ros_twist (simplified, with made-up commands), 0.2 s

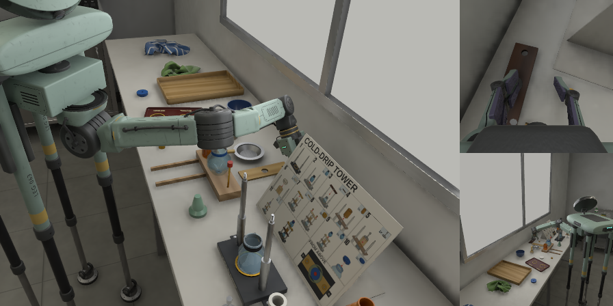R 779 355 34, 52 -25 -82, -43 -90 0, 66. Base. Camera 903 -628 785, -31 76 -57, 92 40 4

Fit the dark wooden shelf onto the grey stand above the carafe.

twist: {linear: {x: 0.028, y: 0.023, z: 0.085}, angular: {x: 0.21, y: 0.43, z: -0.18}}
gripper: {position: 0.066}
cmd_vel: {linear: {x: 0.000, y: 0.000}, angular: {z: 0.00}}
